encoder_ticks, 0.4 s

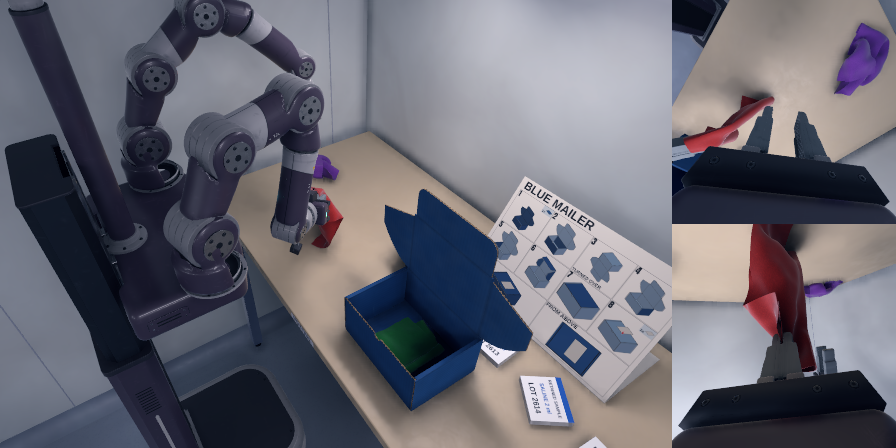R joints -12 26 45 125 -27 -82 -10, 400 -12 185, 69 61 -39, -67 74 -4, 2. L joints -3 21 19 95 0 46 -54, 460 167 241, -1 -1 -100, 84 55 -1, 32. Torso joints 808. Base. Camera -64 -870 951, 38 65 -66, 85 -53 -3
1909,2346,2559,3473,1739,1119,1931,2,2013,2283,2262,3129,2053,2573,1433,32,808,0,0,2048

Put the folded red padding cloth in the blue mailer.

1833,2230,2475,3581,1897,1288,1962,0,2049,2312,2261,3101,2051,2572,1592,32,808,0,0,2048
